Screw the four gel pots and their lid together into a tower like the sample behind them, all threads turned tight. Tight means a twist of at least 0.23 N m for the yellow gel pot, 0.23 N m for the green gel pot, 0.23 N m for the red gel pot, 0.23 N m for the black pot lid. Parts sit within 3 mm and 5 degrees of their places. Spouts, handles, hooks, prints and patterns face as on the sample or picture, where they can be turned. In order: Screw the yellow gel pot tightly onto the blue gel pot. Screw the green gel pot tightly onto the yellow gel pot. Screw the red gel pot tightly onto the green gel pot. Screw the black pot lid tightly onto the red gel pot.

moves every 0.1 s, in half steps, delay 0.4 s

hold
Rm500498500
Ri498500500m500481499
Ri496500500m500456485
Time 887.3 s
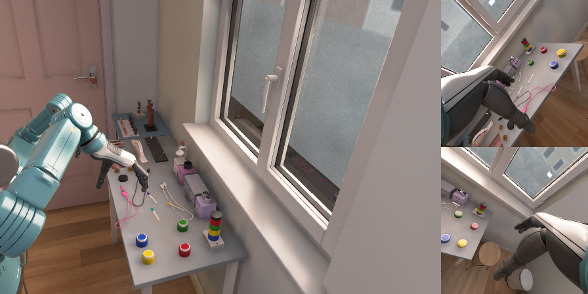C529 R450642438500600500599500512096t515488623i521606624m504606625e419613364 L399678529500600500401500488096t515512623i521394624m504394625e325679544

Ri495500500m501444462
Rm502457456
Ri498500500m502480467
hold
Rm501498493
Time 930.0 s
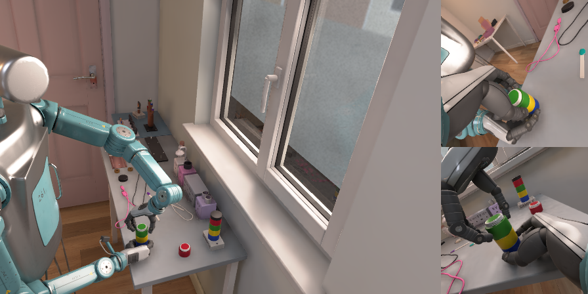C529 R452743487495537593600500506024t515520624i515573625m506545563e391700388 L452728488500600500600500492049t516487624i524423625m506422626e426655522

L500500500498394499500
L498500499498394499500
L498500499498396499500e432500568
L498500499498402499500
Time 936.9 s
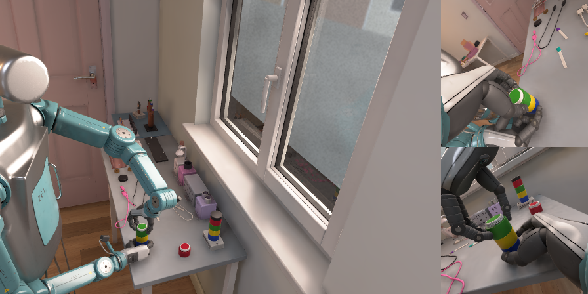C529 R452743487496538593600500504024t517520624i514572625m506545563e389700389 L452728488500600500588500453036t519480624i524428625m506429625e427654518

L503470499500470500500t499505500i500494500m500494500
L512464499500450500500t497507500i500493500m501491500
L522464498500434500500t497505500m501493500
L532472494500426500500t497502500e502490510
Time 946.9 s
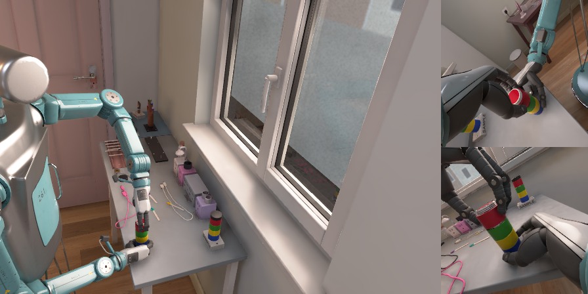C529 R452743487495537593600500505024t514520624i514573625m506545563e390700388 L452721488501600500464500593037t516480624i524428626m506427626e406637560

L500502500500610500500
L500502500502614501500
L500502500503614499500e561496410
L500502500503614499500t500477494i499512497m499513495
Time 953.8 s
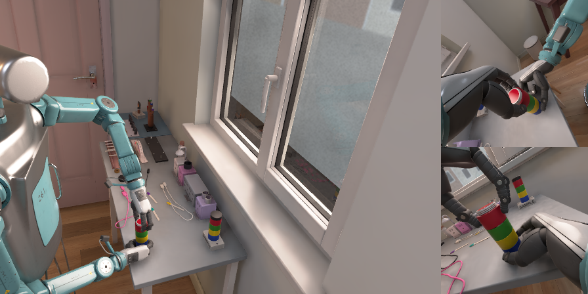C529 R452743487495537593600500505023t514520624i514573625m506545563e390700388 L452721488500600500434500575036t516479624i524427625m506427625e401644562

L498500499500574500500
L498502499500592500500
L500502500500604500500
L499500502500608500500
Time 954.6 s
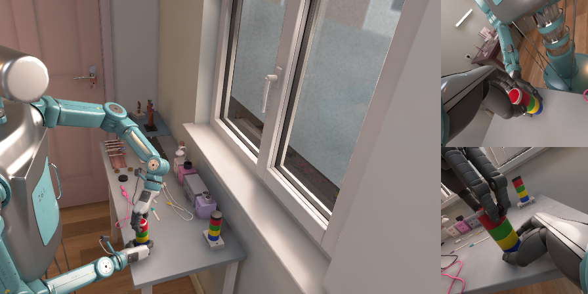C529 R452743487495537593600500505023t514520624i514573625m506545563e390700389 L452722488500600500536500593036t516479624i524427625m506427625e413647550

L501500503503562499500
L501500503503558499500e522490459
L502500501501558498500
L502500501500558500500
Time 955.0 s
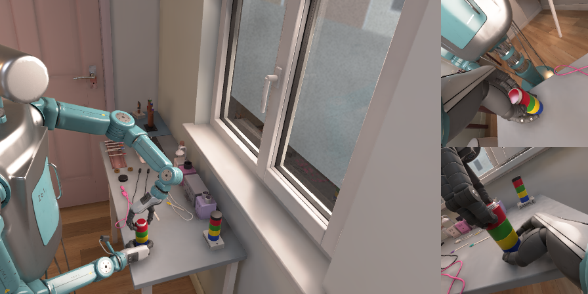C529 R452743487495537593600500505024t514520624i514573625m506545563e390700389 L452722488500600499588501547036t516479624i524427625m506427625e423648534

L499500502502558501500
L499500502503558499500
L500502500500558500500e510486476
L502502501500556500500
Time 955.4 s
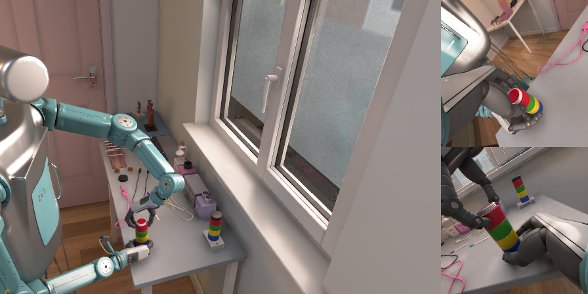C529 R452743487495537593600500505024t514520624i514573625m506545563e390700389 L452722488500600499600500505036t516479624i524427625m506427625e427646526

L502502501500556500500t499467489m499516495
L499502502502554501500
L500502500502540501500
hold
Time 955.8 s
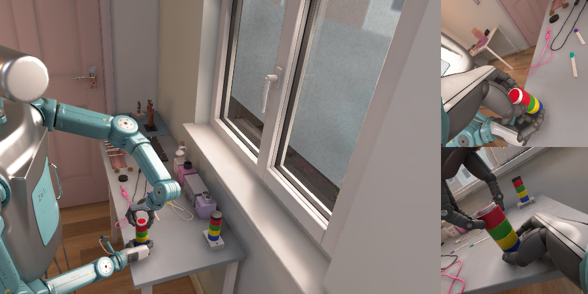C529 R452743487496537593600500505024t515520624i514573625m506545563e390700389 L452722488500600500593500464036t518479624i523427625m506428625e430645520

R500500500500500500500 L500500500500500500500t495467489m501514495
hold
Lt493467488
hold
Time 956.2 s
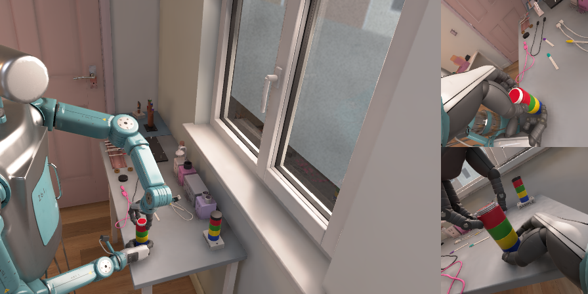C529 R452743487496538593600500504024t516520624i514573625m506545563e389700389 L452722488500600500575500434036t521479624i523427625m505429625e431643518

hold
Lt496468490i499517496
L500500500500498500500t496484497i500508499m501507498
L500500500500494500500t500501500i500499500m500500501
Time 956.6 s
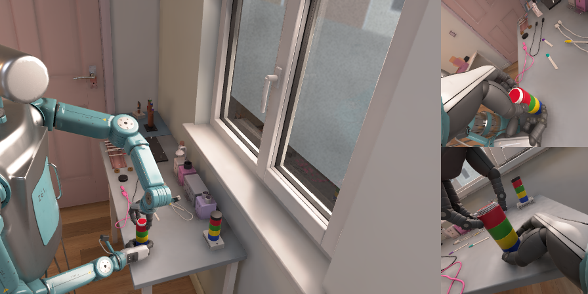C529 R452743487497538593600500503024t516520624i514573625m506545563e389700390 L452722488500600500575500434036t521479624i523427625m505429625e431643518

L500500500500494500500m500499500
L500496500500496500500t500501500i500498500m500498500
L499480502500492500500t499501500i500498500m500498500
L498462508500484500500t499502500i500497500m500497500
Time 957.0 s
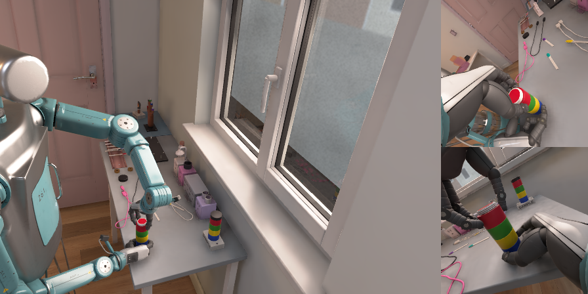C529 R452743487497538593600500503024t516520624i514573625m506545563e389700390 L453722488500600500577500436037t520480624i523427625m505429625e431643518

L489456530500466500500t497508500i500493500m500492500
L478462554500446500500t496506500i500495500m501493500
L469474572500432500500t496504500e466484595
L467484580500426500500e455486598
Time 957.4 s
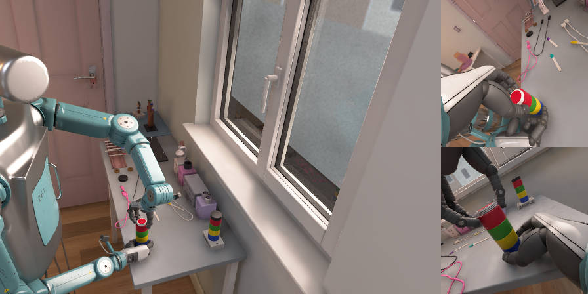C529 R452743487496537593600500504023t514520624i514573625m506545563e389700389 L452719488500600500580500441042t520482625i523425625m505426625e431643519

L465492583499424502500t498500500
L465496583499422502500i501500500
L464500585500422500500
L464500585500422500500
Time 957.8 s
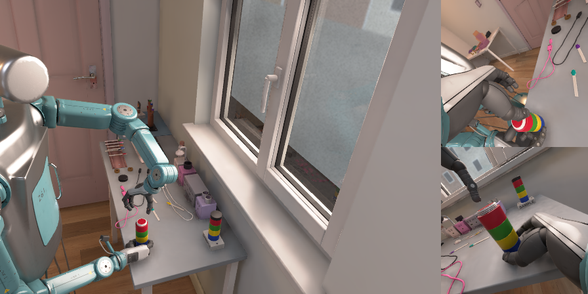C529 R452743487496537593600500504023t514520624i514573625m506545563e389700389 L447712500500600500597500477054t517488625i523419625m506419626e426639533

L465500583500424500500e411490575
L465500583499424502500e406486566
L465500583499424502500e404484558
L464500585500424500500
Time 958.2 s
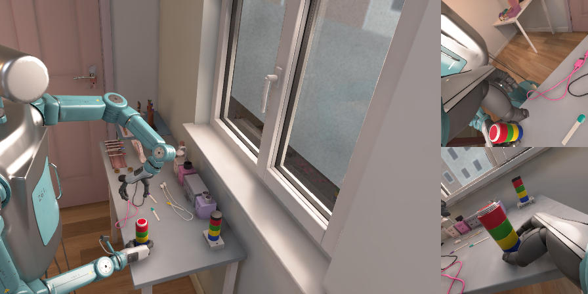C529 R452743487496537593600500504023t514520624i514573625m506545563e389700389 L440711518501600500594499533054t515488625i524419625m506419626e412638554

L464500585500424500500
L464500585500422500500
L465500583500422500500
L465500583500424500500
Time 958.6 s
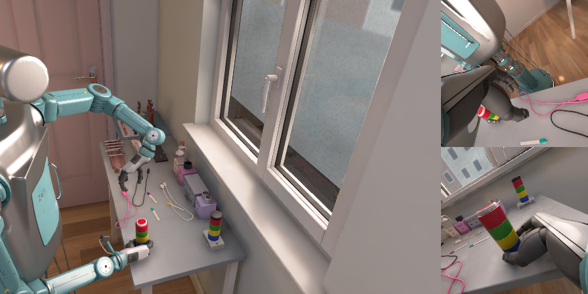C529 R452743487496537593600500504023t514520624i514573625m506545563e389700389 L434711533500600500567500574054t515488625i524419625m506419626e392636569

L465500583502424501500
L464500585502424501500
L464502585500424500500
L465508583500422500500
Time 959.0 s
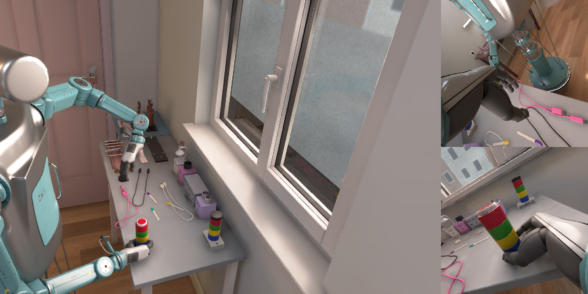C529 R452743487496537593600500504023t514520624i514573625m506545563e390700389 L425711553500600500510500600054t515488625i524419625m506419626e371633576

L466516582500422500500
L468526578501424498500
L471540568503428499500
L477554551500434500500
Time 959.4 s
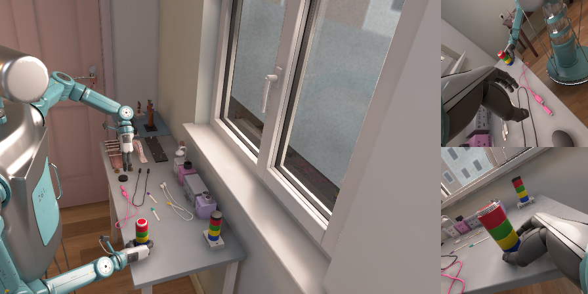C529 R452743487496537593600500504023t514520624i514573625m506545563e390700389 L418711571500600500455500589054t515488625i524419625m506419626e353630577

L485566533500452500500
L493570517502472501500
L499552506502486501500
L500530500
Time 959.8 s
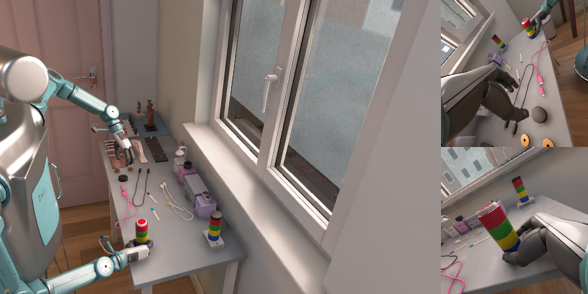C529 R452743487496537593600500504023t514520624i514573625m506545563e390700389 L411718586500600500415500553054t515488625i524419625m506419626e344627575

L501518498
L500514500
hold
hold
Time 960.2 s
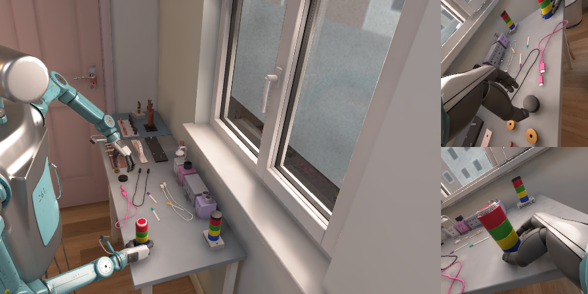C529 R452743487496537593600500504023t514520624i514573625m506545563e390700389 L410730590500600500406500535054t515488625i524419625m506419626e347630576

hold
hold
hold
L502506501
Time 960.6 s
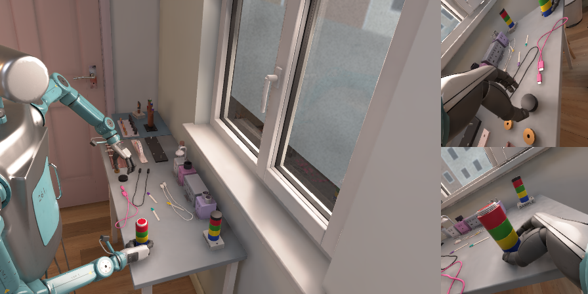C529 R452743487496537593600500504023t514520624i514573625m506545563e389700389 L410732590500600500406500535054t515488625i524419625m506419626e349631576

L500514500
L500518500
R500502500 L498518499
L500526500
L500536500
L498536499
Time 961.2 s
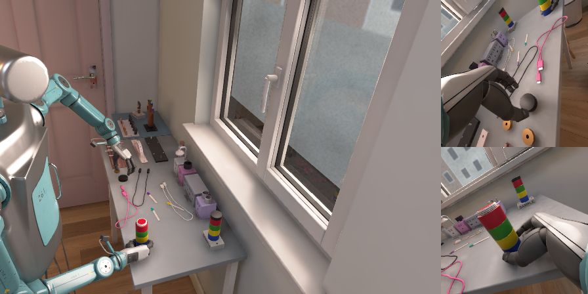C529 R452743487496537593600500504023t514520624i514573625m506545563e389700389 L410734590499600500406499535054t515488625i524419625m506419626e349632576

L498526499
L500512500
L500504500
hold
